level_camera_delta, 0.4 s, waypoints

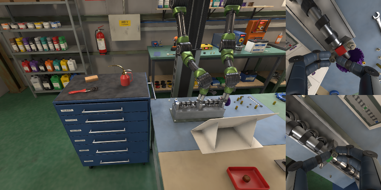R 448 648 862, 0 100 -1, -63 -1 -77, 11, tips 0 -14 129, 12 14 130, -12 14 131. L 634 648 872, -1 100 -1, 63 1 77, 10, tips 0 14 129, 12 -14 130, -12 -13 130. Base. Camera 802, -1 56 83, 100 2 0

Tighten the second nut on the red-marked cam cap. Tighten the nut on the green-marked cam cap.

R501500501501452500494t500501500i500499500m500493500 L500501501502451500496t500500501i500502500m500506501 B500500500
